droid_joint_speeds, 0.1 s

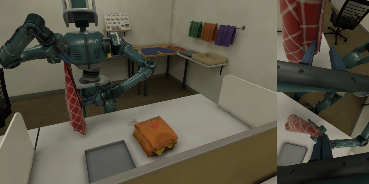R joints 94 31 -60 80 127 -115 -157, 417 -115 475, -42 39 -82, -58 58 57, 2. L joints 66 31 -92 95 -41 43 -83, 367 -67 194, -33 -87 -37, -94 35 2, 35. Torso joints 430. Base. Camera 1276 -63 706, -83 31 -46, 35 94 0

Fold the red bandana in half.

[0.00, 0.00, 0.00, 0.00, 0.00, 0.00, 0.00, 0.96, 0.00, -0.02, 0.00, -0.01, -0.01, -0.01, 0.01, 0.74, 0.000, 0.000, 0.000, 0.00]
